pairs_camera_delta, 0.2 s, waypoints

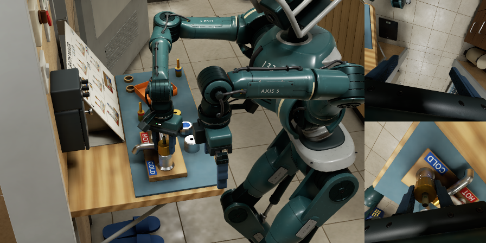R -54 80 1857, 4 80 59, -91 -22 36, 41. L 72 95 1330, 4 80 59, 19 58 -80, 110. Base. Camera 1263, -4 -80 -59

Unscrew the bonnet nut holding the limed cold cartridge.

R: position x=+0 y=-1 z=+1 rotation rx=-0.3 ry=-5.6 rz=-4.1 grip=+12 | L: position x=+0 y=+0 z=+0 | base forward=+0 left=+0 turn_left=+0.0
